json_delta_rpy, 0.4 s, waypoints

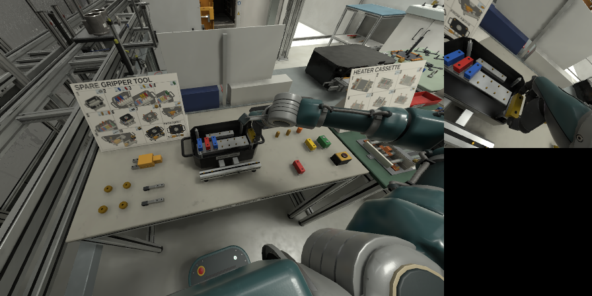R 480 -262 986, 0 1 -100, 100 -7 0, 33, tips 15 13 124, 15 78 125, 6 44 63, -10 43 56, -22 42 51. Base. Head -17 52. Camera 124 -27 1423, 59 -18 -79, -29 -96 0

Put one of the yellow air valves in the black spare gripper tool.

{"arm": {"position": {"x": 59.3, "y": 96.1, "z": -13.5}, "rotation": {"roll": 0.4, "pitch": -0.1, "yaw": 0.0}, "grip": 0.19, "thumb": {"thumb_x": 1.4, "thumb_y": 20.3, "thumb_z": -3.1}, "index": {"index_x": 1.7, "index_y": -19.3, "index_z": -3.2}, "ring": {"ring_x": -0.2, "ring_y": 0.3, "ring_z": -0.2}, "little": {"little_x": 0.4, "little_y": 0.0, "little_z": 0.0}}, "base": {"forward": 0.0, "left": -0.1, "turn_left": 0.0}}
